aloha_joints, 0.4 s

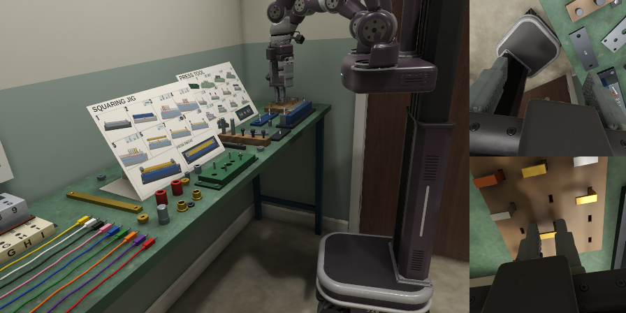R joints 30 51 27 72 0 32 75, 447 -414 873, -3 1 -100, -97 25 3, 21. L joints -11 10 16 123 1 32 47, 352 130 1062, -1 0 -100, 59 -81 0, 94. Torso joints 790. Base. Camera 168 1292 1263, 29 -88 -37, -96 -28 -8
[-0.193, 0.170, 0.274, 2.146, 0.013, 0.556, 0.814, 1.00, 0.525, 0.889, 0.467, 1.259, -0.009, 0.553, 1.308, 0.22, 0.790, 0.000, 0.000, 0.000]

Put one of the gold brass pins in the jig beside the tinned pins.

[-0.192, 0.169, 0.275, 2.147, 0.013, 0.556, 0.813, 1.00, 0.525, 0.853, 0.461, 1.280, -0.008, 0.575, 1.306, 0.10, 0.791, 0.000, 0.000, 0.000]
